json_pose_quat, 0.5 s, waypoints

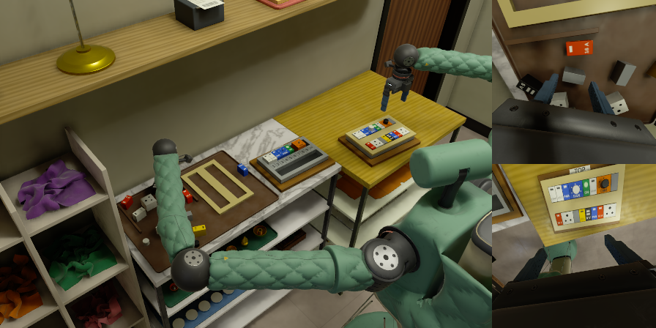R 539 -347 1105, 0 0 -100, 0 -100 0, 110. L 802 545 906, 0 0 -100, -96 29 0, 59. Base. Camera -345 1019 2130, 61 -44 -67, -58 -81 0
{"right": {"position": [0.539, -0.347, 1.105], "rotation": [0.000, -1.000, 0.000, 0.001], "gripper": 0.110}, "left": {"position": [0.802, 0.545, 0.906], "rotation": [0.000, 0.598, -0.802, 0.001], "gripper": 0.059}, "base": [0.000, 0.000, 0.000]}

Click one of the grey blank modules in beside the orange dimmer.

{"right": {"position": [0.539, -0.346, 1.105]}, "left": {"position": [0.803, 0.547, 0.880], "rotation": [0.000, 0.596, -0.803, 0.002], "gripper": 0.019}}
